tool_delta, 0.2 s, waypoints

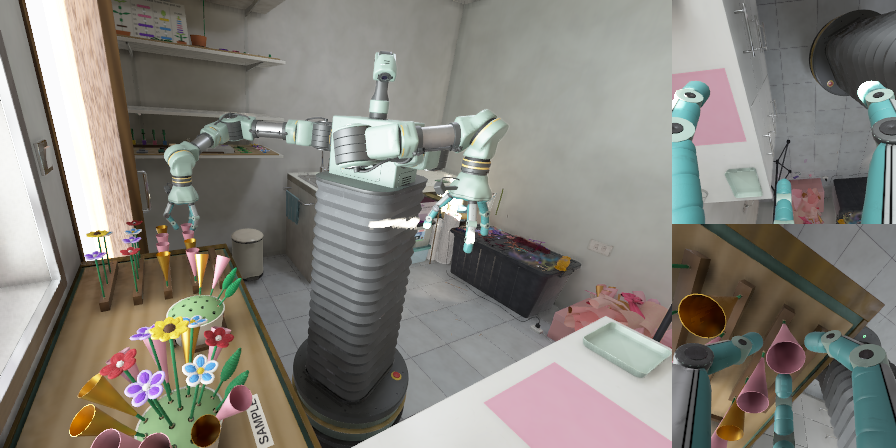R -503 443 1039, 0 100 0, 87 0 49, 47, tips 0 -31 146, 27 16 147, -27 16 147. L 323 266 698, 0 100 0, -79 0 61, 142, tips 0 82 147, 71 -41 147, -71 -41 147. Base. Camera 591, 3 36 93, 100 -8 0

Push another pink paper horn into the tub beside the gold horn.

R500500500499500501494t500503500i496498500m504498500 L500500500500500500500 B500500500
